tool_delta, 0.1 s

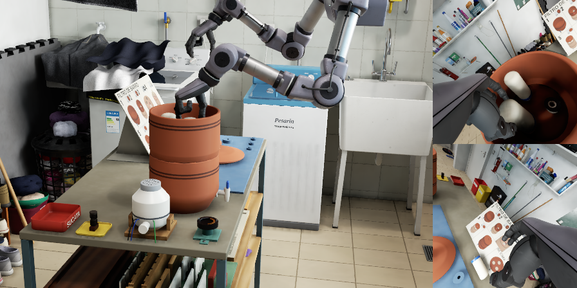R -52 369 2450, 0 100 0, -95 0 -30, 66, tips 15 6 125, 24 87 126, 5 87 126, -11 40 66, -27 38 59. L -72 463 1750, 1 100 -1, 98 -1 -18, 27, tips 14 -17 124, 23 -74 126, 5 -44 66, -12 -41 57, -27 -38 53. Base. Camera 754, 1 29 96, 100 -2 0

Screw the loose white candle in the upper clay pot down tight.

R500500500500500500499t500500500i500500500m500500500r500500500l500500500 L501498501501501556485t502481497i499517496m500500498r500500499l500499499
